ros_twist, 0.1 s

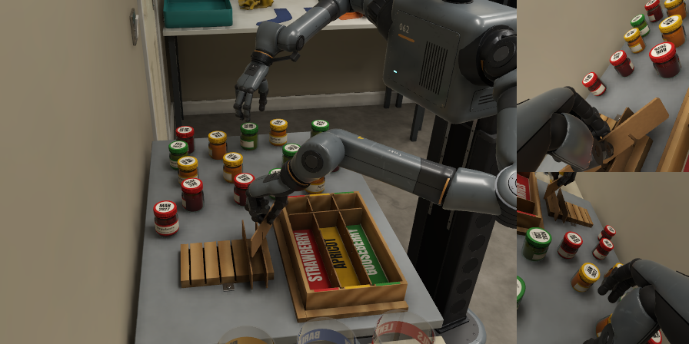R 403 -339 155, 0 0 -100, 88 47 0, 63, tips 16 7 123, 27 86 124, 6 87 124, -13 40 67. L 565 90 119, 3 -2 -100, -67 74 -4, 0, tips 16 -40 123, 24 -53 124, 6 -53 124, -13 -42 57. Camera 956 889 793, -36 -77 -53, -91 42 0

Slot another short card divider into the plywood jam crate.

right_twist: {linear: {x: 0.000, y: 0.000, z: 0.000}, angular: {x: 0.00, y: 0.00, z: 0.00}}
right_gripper: {position: 0.063}
right_thumb: {thumb_x: 0.000, thumb_y: 0.000, thumb_z: 0.000}
right_index: {index_x: 0.000, index_y: 0.000, index_z: 0.000}
right_middle: {middle_x: 0.000, middle_y: 0.000, middle_z: 0.000}
right_ring: {ring_x: 0.000, ring_y: 0.000, ring_z: 0.000}
left_twist: {linear: {x: -0.102, y: 0.023, z: 0.006}, angular: {x: -0.04, y: -0.06, z: -0.66}}
left_gripper: {position: 0.000}
left_thumb: {thumb_x: 0.000, thumb_y: 0.000, thumb_z: 0.000}
left_index: {index_x: 0.000, index_y: 0.000, index_z: 0.000}
left_middle: {middle_x: 0.000, middle_y: 0.000, middle_z: 0.000}
left_ring: {ring_x: 0.000, ring_y: 0.000, ring_z: 0.000}
